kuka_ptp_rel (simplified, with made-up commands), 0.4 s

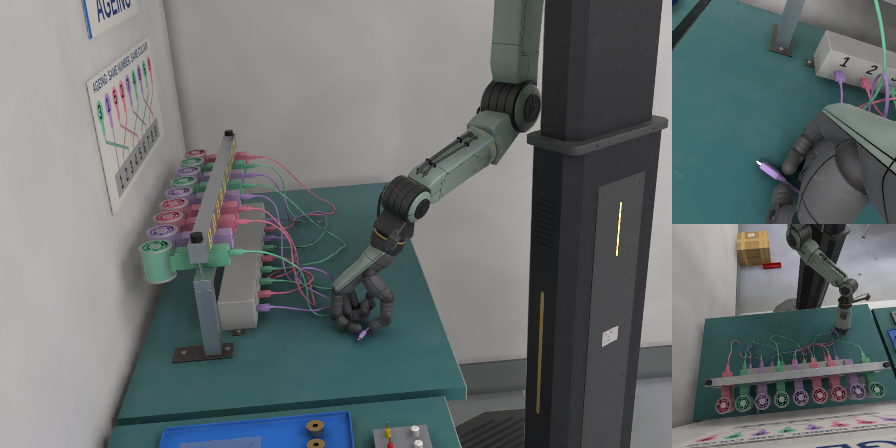R joints -101 -1 81 -18 -59 73, 15 444 4, -32 1 -95, 73 64 -24, 4, tips 22 40 129, 24 73 130, 8 52 89, -14 48 80. Torso joints 841. Base. Camera -986 1089 713, 80 -47 -38, -53 -84 -7

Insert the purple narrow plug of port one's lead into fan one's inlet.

PTP_REL {A1 -0.01, A2 0.07, A3 -0.43, A4 -0.07, A5 0.34, A6 0.13}
GRIP(0.0)
SET_thumb({thumb_x 0.0, thumb_y 4.9, thumb_z -0.3})
SET_index({index_x 2.0, index_y -6.8, index_z -0.3})
